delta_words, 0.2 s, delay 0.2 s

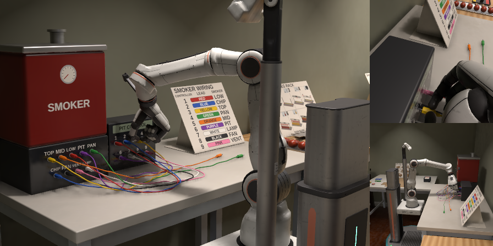R -169 424 1862, -47 87 15, 70 27 66, 0, tips 24 51 155, 26 78 157, 9 64 91, -15 61 81, -31 59 74. Base. Camera 522, 0 18 98, 100 0 0

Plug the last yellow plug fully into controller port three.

R left 3 away 3t501506497i501494497m500500500r500500500l501500499 B500500500
